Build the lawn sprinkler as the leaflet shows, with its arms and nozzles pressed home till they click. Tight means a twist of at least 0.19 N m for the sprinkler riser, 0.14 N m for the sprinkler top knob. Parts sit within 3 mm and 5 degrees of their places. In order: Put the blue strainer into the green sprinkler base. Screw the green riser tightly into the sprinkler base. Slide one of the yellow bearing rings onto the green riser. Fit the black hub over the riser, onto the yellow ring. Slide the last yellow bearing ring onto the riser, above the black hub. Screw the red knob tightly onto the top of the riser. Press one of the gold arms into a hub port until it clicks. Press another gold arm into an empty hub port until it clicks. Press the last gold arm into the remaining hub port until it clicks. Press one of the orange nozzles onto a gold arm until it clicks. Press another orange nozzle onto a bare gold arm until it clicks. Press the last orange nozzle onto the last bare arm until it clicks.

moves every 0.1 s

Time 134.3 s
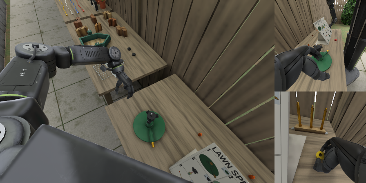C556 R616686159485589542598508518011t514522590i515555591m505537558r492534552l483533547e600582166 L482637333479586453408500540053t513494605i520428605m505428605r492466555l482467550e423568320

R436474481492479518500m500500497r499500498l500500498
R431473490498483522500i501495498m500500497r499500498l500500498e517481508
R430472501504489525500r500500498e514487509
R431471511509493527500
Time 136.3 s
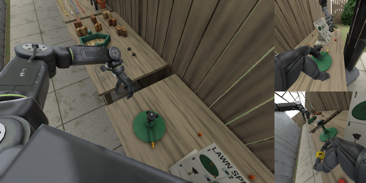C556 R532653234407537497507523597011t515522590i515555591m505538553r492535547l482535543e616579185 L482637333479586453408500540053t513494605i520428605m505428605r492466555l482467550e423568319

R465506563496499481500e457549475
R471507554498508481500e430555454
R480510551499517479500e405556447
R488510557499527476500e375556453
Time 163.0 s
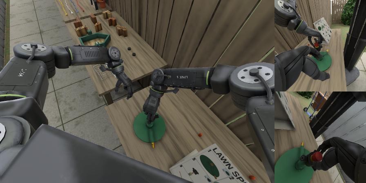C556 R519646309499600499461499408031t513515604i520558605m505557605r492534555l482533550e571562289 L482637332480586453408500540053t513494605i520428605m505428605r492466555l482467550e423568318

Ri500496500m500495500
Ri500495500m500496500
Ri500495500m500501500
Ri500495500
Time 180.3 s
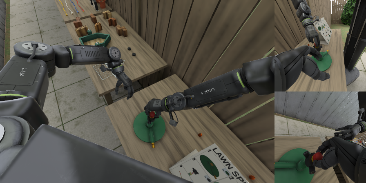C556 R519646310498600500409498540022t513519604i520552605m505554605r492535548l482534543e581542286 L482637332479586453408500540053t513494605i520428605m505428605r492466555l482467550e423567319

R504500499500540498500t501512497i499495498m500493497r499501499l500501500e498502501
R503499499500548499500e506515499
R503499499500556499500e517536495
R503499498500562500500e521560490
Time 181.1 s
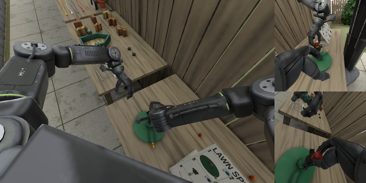C556 R519646310500600499517501599022t515521604i520555605m506556606r491536547l482535543e582566284 L482637332480586453408500540053t513494605i520428605m505428605r492466555l482467550e423567319

R502499498502526499500t499498500i500499500m500499500
R502500498501508499500t499497500i499500500m501500500
R502500497500496500500t499497500i499501500m500501500
R502500498500476500500t499497500i499501499m500502499
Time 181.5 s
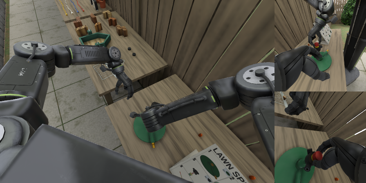C556 R520646309500600500537500593027t514518604i520557606m506557606r491536547l482535543e575561288 L482637332480586453408500540053t513494605i520428605m505428605r492466555l482467550e423567319

R501500499500457500500t499495500i500504499m499505499r500500501l500500501e531492490
R500500499500442500500t499497500i500506499m499506499l500498502e548500480
R500499499500436501500t500499500i500506500r500499505l501497503e552503475
R500499499501434501500t500501500i500503500m500502500r500499503l500499503e534485484
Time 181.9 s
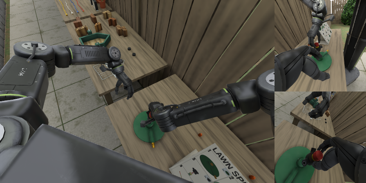C556 R520647310501600498479502598036t513515604i520563605m505563605r491535549l482533545e587560283 L482637333480586453408500540053t513494605i520428605m505428605r492466555l482467550e423567319

R500498500501434502500l501500503
R500498500501434501500i500499500r500500502l500500502
R500498499500434501500
R500498499500434501500l500500501
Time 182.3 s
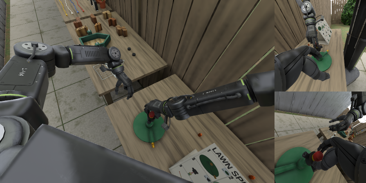C556 R519647310501600500416500555035t513516604i520563605m506564605r491534552l482533548e588549284 L482637333479586453408500540053t513494605i520428605m505428605r492466555l482467550e423567319

R501498499500434501500r500500502l501500501e461478516
R502498498500434500500l501500501e468497513
R503499497499434499500l500500501e478514509
R505500497499434498500r500500501l500500501e485529507
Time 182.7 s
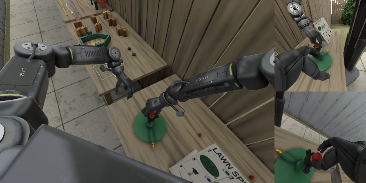C556 R518646310498600501402498479036t513515604i520563605m506564605r491534554l482533549e577545288 L482637332480586453408500540053t513494605i520428605m505428605r492466555l482467550e423567319

R505500498500435498500t499500500i500498500m500498500r500499501e485538505 Le502500501
R505500499500435498500i500496500m500495500e482543504
R505500499500437497500e477542503
R505500499500454497500i500496500m500495500e481532502 Le501504499
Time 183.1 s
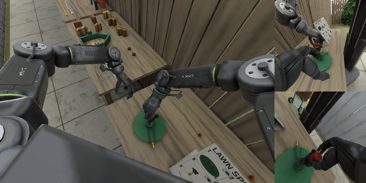C556 R518646309498600500445499417033t513515604i520560605m506560605r491534555l482533550e572558289 L482637332479586453408500540053t513494605i520428605m505428605r492466555l482467550e423567319

Ri500496500m500495500
R504500499i500496500
Ri500496500m500495500
Ri500496500m499500500
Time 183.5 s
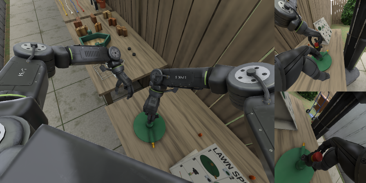C556 R519646309500600500463500407028t512515604i520555605m505555605r491534555l482533550e570562290 L482637332480586453408500540053t513494605i520428605m505428605r492466555l482467550e423568319

Ri500496500m500501500
Rt500501500i499500500m500499499
Rt500506500i499498500m500496499
Rt501511498i499496498m500493498r500500498l501500498
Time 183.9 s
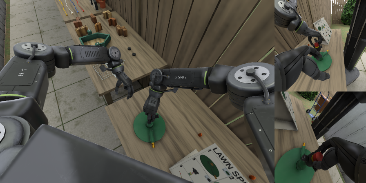C556 R520646310500600500463500407025t513518604i520555606m505556605r491534555l482533550e569562290 L482637333480586453408500540053t513494605i520428605m505428605r492466555l482467550e423568319

R501500499501501500500t501514498i499494498m500492498
R501500499501512500500t501511498i499494498r500500497
R501500499501531500500t501511497i499493498m500491497l501500498e525503493
R501500499500548500500r500500498e542506485
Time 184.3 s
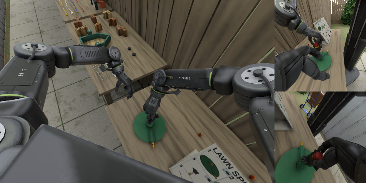C556 R520647310501600501445501417022t513520604i520554605m506555605r491533552l483533547e573562289 L482637333480586453408500540053t513494605i520428605m505428605r492466555l482467550e423568319

R502500499500559501500t501511498m499491497r500500498l500500498e551507479
R502499500500564501500t501511498r500500498l500500498
R502499500501566501500
R502499500500559501500r500500498l500501498
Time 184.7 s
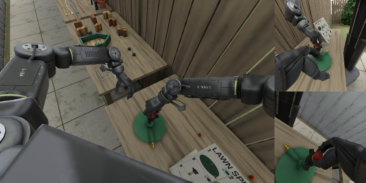C556 R519647310501600500403501477022t512520604i520554605m505555606r492533550l482533545e588561283 L482637333480586453408500540053t513494605i520428605m505428605r492466555l482467550e423568319

R502499500500545502500
R502499500500531501500
R502499499500523500500m500490496r500501499l500501499
R502499499500520500500
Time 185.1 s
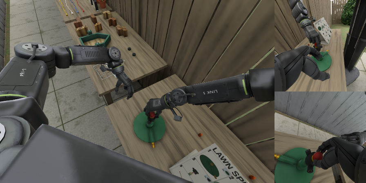C556 R519647310500600500401500515022t513520604i520554605m505555606r492534548l482534543e589551283 L482637333480586453408500540053t513494605i520428605m505428605r492466555l482467550e423568319

R502499499500519500500
R501499498501519501500e477477509
R502499499501524501500r500501499e483483506
R502499499501531500500e491491503
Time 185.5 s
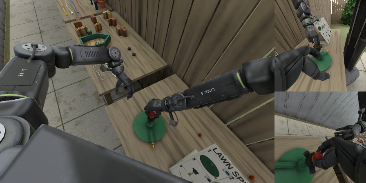C556 R519646310498600500408498540022t512520604i520553605m505555605r492535548l482535543e582543286 L482637332479586453408500540053t513494605i520428605m505428605r492466555l482467550e423568319

R503499499500536498500e494497502
R503499499500542498500e502507500
R503499499500551499500e512523497
R503499499500559500500e521548492
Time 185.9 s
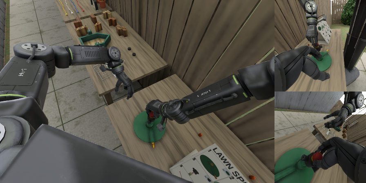C556 R519646310500600501442499581022t513519604i520553605m505554605r492535547l482535543e582545286 L482637333480586453408500540053t513494605i520428605m505428605r492466555l482467550e423568319

R503500498500563500500e520568488
R504500497499565500500e507571489
R503500497499565500500e479544503
R503500496500558500500t500507498i499496499m500495498r500501500e453500519
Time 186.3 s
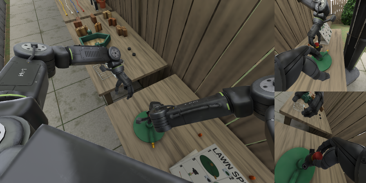C556 R519647310500600499515501599022t514520604i520554605m505555605r492535547l482535543e584566283 L482637332480586453408500540053t513494605i520428605m505428605r492466555l482467550e423568319

R502499497501538499500t499501500i500498500m500499500r500501500e456482520
Rt499498500i500499500m500499500r500499500
R502500498501503500500t499497500i500500499m500500499r500499500
R502500498501489501500t499497500i499501499m500501499
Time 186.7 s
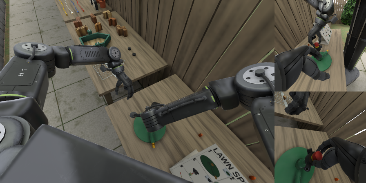C556 R520647309501600500536500593026t514518604i521556605m506557606r492535548l482535543e575561288 L482637332480586453408500540053t513494605i520428605m505428605r492466555l482467550e423568319

R501500498500468501500t499497500i499501499m500502499e523494493
R500500499500450500500t499496500i499506500m500507500r500500502l500500501e542502483
R499499499500439500500t499498500i499506500r500499503l501498502e550504477
R500499499501436501500i499506500l500498504
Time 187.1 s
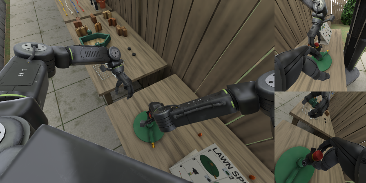C556 R520647310501600499481502598036t513515604i520563605m506563605r492534550l482534545e585561284 L482637333480586453408500540053t513494605i520428605m505428605r492466555l482467550e423568319

R500499500501435501500t500501500i500502500m500501500r500499505l500499503e522473491
R500498500501434501500l500500502
R500498499500434501500l501500501
R500498499500434501500i500499500r500500502l500500501
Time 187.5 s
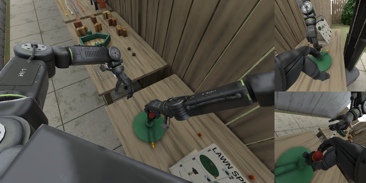C556 R519647310501600500417501556036t513515604i520564605m506563605r492533554l482533547e589551283 L482637333479586453408500540053t513494605i520428605m505428605r492466555l482467550e422568319

R501498499500434501500l500500501
R501498499500434501500l500500501e465485514
R502498498499434500500l500500502e472502511
R503499497499434498500e481520508
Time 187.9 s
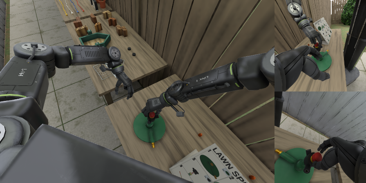C556 R518646310498600501402498481036t513515604i520563605m506563605r492533555l482533549e578544287 L482637333480586453408500540053t513494605i520428605m505428605r492466555l482467550e423568319

R505500497500434498500e485533506 Le503502501
R505500498500435498500i500496500m500495500e486541504
R505500499500435498500t499500500e480546504
R504501500500444498500i500496500m500495500e477540503
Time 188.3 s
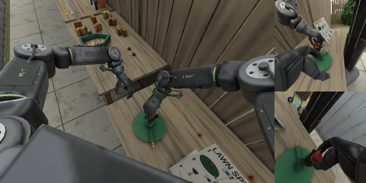C556 R519646309498600500444499417032t513515604i520560605m506559605r492533555l482533550e573556289 L482637332479586453408500540053t513494605i520428605m505428605r492466555l482467550e422568319

R504500500500464498500i500496500m500495500e484526501
R503500499500483498500i500496500m500495500
Ri500496500m500495500
Ri500496500m500499499
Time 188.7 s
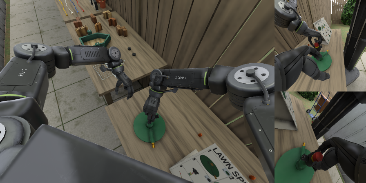C556 R520647309500600500464500407028t512515604i520556605m506555606r492533555l482533550e570562290 L482637332480586453408500540053t513494605i520428605m505428605r492466555l482467550e423568319

Ri500496500
Ri500496500m500500499
R501499499500501500500t500505499i500499499m499496499
R501499499500502500500t501510499i499497499m499494499r500501499l501500499
R501499499501512500500t501514498i499495498m499492498r500500497l501500498
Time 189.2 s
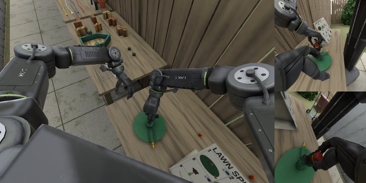C556 R520647309500600500463500407024t513518604i520554605m505555605r492533555l482533550e570562290 L482637333480586453408500540053t513494605i520428605m505428605r492466555l482467550e423568319

R501500499501531500500e527503492
R501500499501548500500t501512498i499493498m500490497l501500498e544505484
R501499499500559500500r500500498l500500498e552507478
R501499500500564501500r500500498
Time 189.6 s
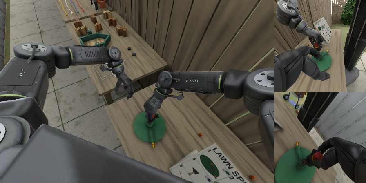C556 R520647310501600501425501434022t512520604i520554605m505555606r492533552l483533547e582563286 L482637333480586453408500540053t513494605i520428605m505428605r492466555l482467550e423568319

R501500500500566501500r500500498l500500498
R502499500500559501500
R502499500500544502500i499493498r500500498l500501498
R502499500501529501500
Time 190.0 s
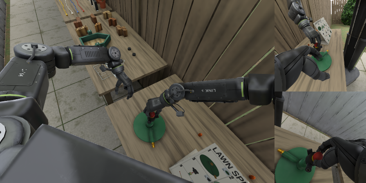C556 R519647310501600500400501498022t513521604i520554605m505556606r492533550l482533545e591556282 L482637333480586453408500540053t513494605i520428605m505428605r492466555l482467550e423568319

R502500499501521501500
R502500499500518500500m499489496r499501499l500501499
R502499498500518500500
R501499498500517500500
